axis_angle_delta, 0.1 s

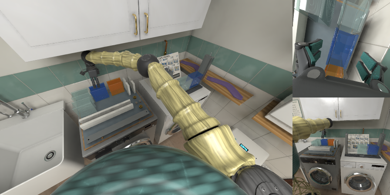R 839 334 1039, -6 14 -99, 92 38 0, 105. Base. Head -8 48. Camera 128 -11 1592, 66 -9 -75, -14 -99 0

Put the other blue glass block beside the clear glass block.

position: 0.0 0.1 -1.0; rotation: 0.00 0.03 -1.00 0.5
base: 0.0 0.0 0.0
head: 0.0 -0.1
